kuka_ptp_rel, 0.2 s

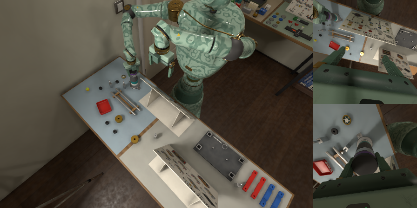R joints 80 63 -100 109 100 -83 4, 405 -315 935, 0 1 -100, -94 34 0, 59. L joints 126 4 -101 65 163 -119 101, 476 -2 1293, 0 0 -100, 0 100 0, 110. Torso joints 411. Base. Camera 924 343 1941, -38 -30 -87, -66 75 2

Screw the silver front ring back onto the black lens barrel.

R: PTP_REL {A1 0.50, A2 -0.27, A3 -0.57, A4 -0.11, A5 0.08, A6 -0.10, A7 24.15}
R: GRIP(48.7)
L: PTP_REL {A1 0.00, A2 0.09, A3 0.01, A4 0.09, A5 -0.02, A6 0.03, A7 -0.01}
